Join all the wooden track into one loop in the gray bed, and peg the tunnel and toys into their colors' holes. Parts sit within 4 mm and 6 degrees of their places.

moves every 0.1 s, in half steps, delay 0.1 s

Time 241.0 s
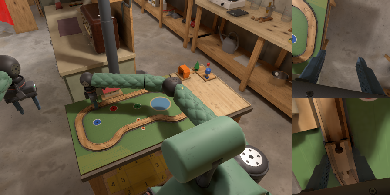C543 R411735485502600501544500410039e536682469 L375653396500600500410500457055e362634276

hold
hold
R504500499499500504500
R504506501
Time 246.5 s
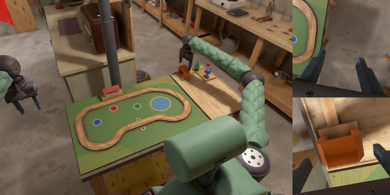C543 R568716570500600500543500410108e648677473 L375653396500600500410500457055e362635276

hold
R502508499
R502520501
R502536501
R502546501
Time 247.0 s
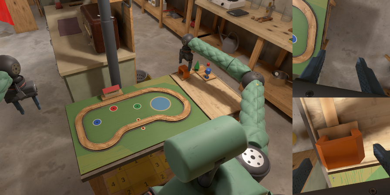C543 R568718570500600500543500410108e648678473 L375653396500600500410500457055e362635276

R502542499
R501528498e486510506
R501514498
R503504497500500500466
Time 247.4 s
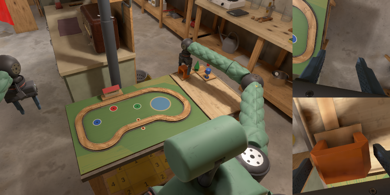C543 R568727570500600500543500410108e649681473 L375653397500600500410500457055e362635276

R503500497
hold
hold
hold
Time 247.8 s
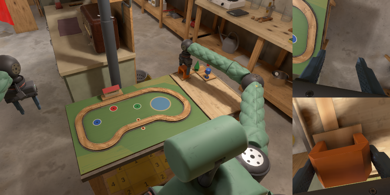C543 R568728570500600500543500410089e649681472 L375653396500600500410500457055e362635276

R501494498
R501486498
R501470498
R501452498
R497440491
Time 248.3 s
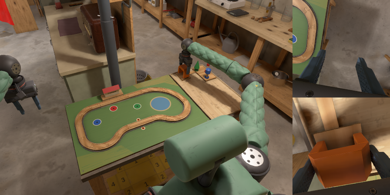C543 R568725570500600500543500410089e649680473 L375653397500600500410500457055e362635276

R488432478
R472432454e491476503
R458434431e496476501
R445442411e501484498
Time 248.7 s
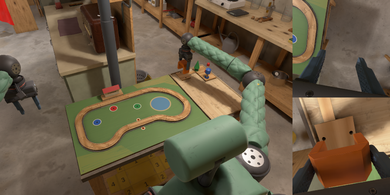C543 R565713565500600500543500410089e649676472 L375653396500600500410500457055e362635276

R434452397e498490499
R428466389e493492502
R428484389
R429494387
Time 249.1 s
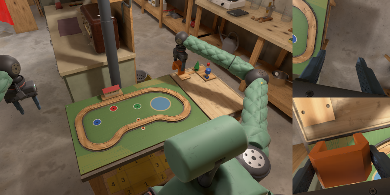C543 R551703545500600501543501410089e652672471 L375653396500600500410500457055e362635276

R430498390
R429498387e474502511
R427498387e467498513
R429498387e460498515
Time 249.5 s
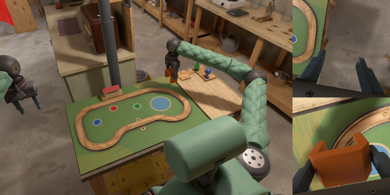C543 R536702522500600501543500410089e650672472 L375653396500600500410500457055e362635276

R429498387e453500517
R428498389e449496518
R430498392
R430498390
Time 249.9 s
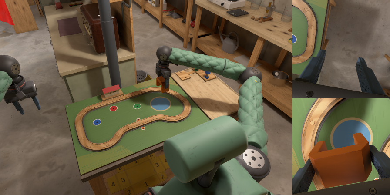C543 R521702498500600501543500410089e642671475 L375653396500600500410500457055e362635276

R432498390
R432500390e428494518
R430506390e420496518
R432518392e416502517
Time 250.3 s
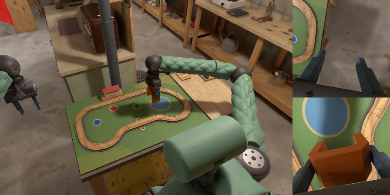C543 R505702475500600500543500410089e629669478 L375653396500600500410500457055e362635276

R433532395e412512516
R445542411e421518512
R458550429e439524509
R476552460
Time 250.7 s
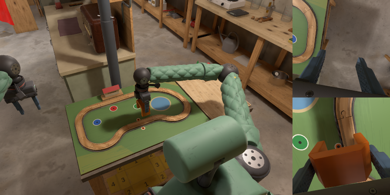C543 R491709454501600500543500410089e612670482 L375653396500600500410500457055e362635276

R492550483
R500544494
R503536497
R502524499
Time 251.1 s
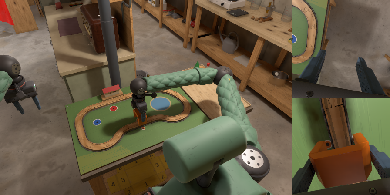C543 R487720448500600500543500410089e608675482 L375653396500600500410500457055e362635276

R502510499
R502502499
R502500499
hold
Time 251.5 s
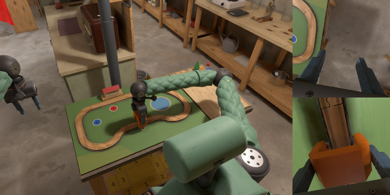C543 R487724448500600500543500410089e608678482 L375653396500600500410500457055e362635276

R502498501
hold
hold
hold
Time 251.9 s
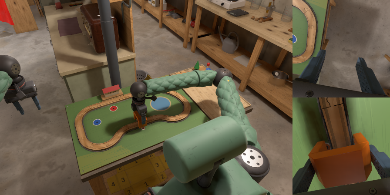C543 R487724448500600500543500410089e608678482 L375653396500600500410500457055e362635276

hold
hold
R504496499
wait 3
R503502497
R503508497499502502500
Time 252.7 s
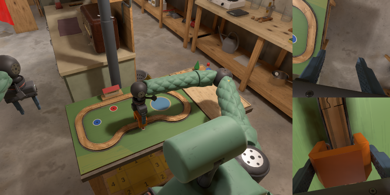C543 R487724448500600500543500410089e608678482 L375653396500600500410500457055e362635276

R502510499
R502512499
R502510499
R502508499
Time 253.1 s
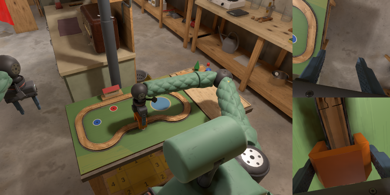C543 R488727448500600500542500409089e609679482 L375653396500600500410500457055e362635276

R502508499
R501512498
R502510499
R502508499500500500500
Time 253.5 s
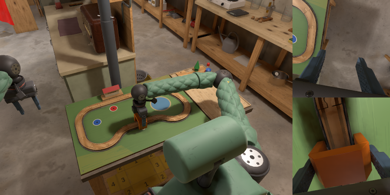C543 R487729448500600500542500409089e609681482 L375653396500600500410500457055e362635276

R502508499
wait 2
R502504499
R502500499500500500519
hold
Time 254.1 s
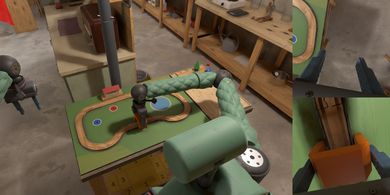C543 R487729448500600500542500409089e608681482 L375653396500600500410500457055e362635276

hold
R502498499
hold
R501490498
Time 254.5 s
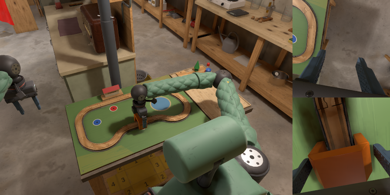C543 R487729448500600500542500409108e608681482 L375653396500600500410500457055e362635276

R502484499
R504468501
R508452507e504472499
R520438525e520468497
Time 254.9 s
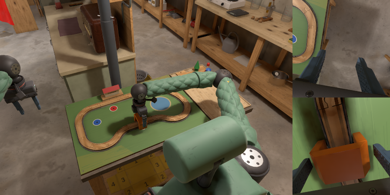C543 R488726448500600500542500409108e608679482 L375653396500600500410500457055e362635276

R537432544
R559432569
R573434590
R582436603e584482483
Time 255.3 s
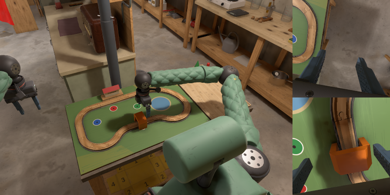C543 R495713457500600500542500409108e618673481 L375653396500600500410500457055e362635276

R585440606500502500460e583486481
R585460602500500500460e575496480
R582478603502500501460e564508481
R583488606502500499460e562508481
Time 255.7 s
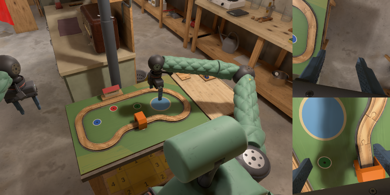C543 R512702479499600499542499409106e637670476 L375653396500600500410500457055e362635276

R584498604501500498479e556510481
R584498604e547508483
R585498606
R585498606
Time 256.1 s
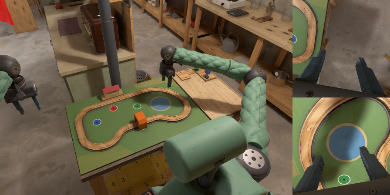C543 R530700502500600499542499409064e650671471 L375653396500600500410500457055e362635276

R584500604
R582498603e519504491
R582498603e515498492
R584498604
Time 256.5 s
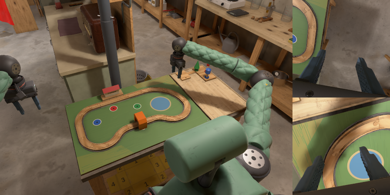C543 R548700524500600499542499409064e658672468 L375653396500600500410500457055e362635276

R583498606
R582498605
R583498606e483498509
R582498603e475494514
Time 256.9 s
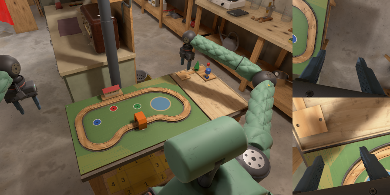C543 R566701547500600499542499409064e660673467 L375653396500600500410500457055e362635276

R582496605e466496517
R578504602e459498519
R577512600e452500521
R566522586e450506523
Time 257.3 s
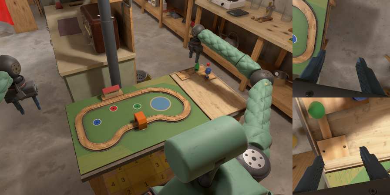C543 R584701570500600499542499409064e656672469 L375653396500600500410500457055e362635276

R554534570e452512521
R533538545e462516516
R514536523e474514509
R503526505e481514509
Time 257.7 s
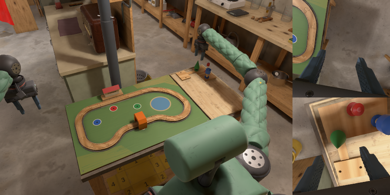C543 R597708585500600499542499409064e650673472 L375653397500600500410500457055e362635276

R498512499
hold
hold
hold
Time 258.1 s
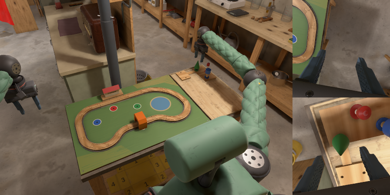C543 R597712586500600500542500409064e650674472 L376653396500600500410500457055e362635276

hold
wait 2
R499496498
hold
hold
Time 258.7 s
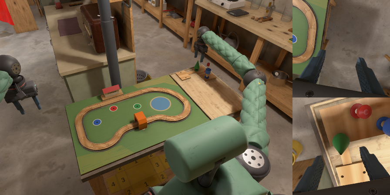C543 R596712586500600500542500409064e650674472 L375653396500600500410500457055e362635276

hold
R501506496
R501520496
R501540498
R500556500
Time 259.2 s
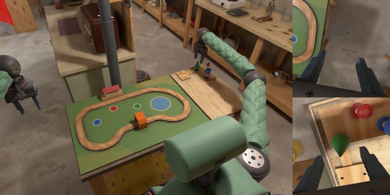C543 R596715586500600500542500409064e650675472 L375653396500600500410500457055e362635276

R501566498
R501562498
R501546498
R501528498e486510506
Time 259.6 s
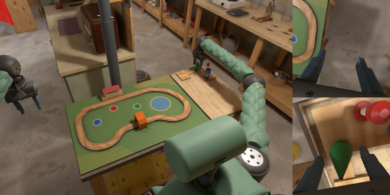C543 R596729586500600500542500409064e651681472 L375653397500600500410500457055e362635276

R501512496
R501500498502500501465
R501500498
R501498498
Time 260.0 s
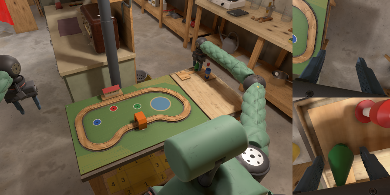C543 R596732586500600500542500409064e652682471 L375653396500600500410500457055e362635276

hold
hold
hold
hold
R501492498
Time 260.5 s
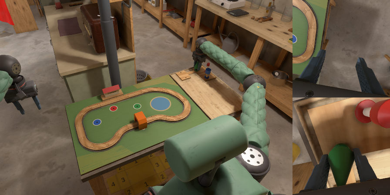C543 R596732586500600500542500409041e652682471 L375653396500600500410500457055e362635276

R501484498
R501466498
R499450496
R491438489
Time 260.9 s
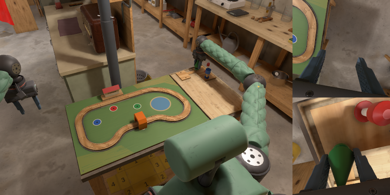C543 R596728586500600500542500409041e652681471 L376653397500600500410500457055e362635276

R479434479
R456430460
R435434439e493478504
R414438423e493478502
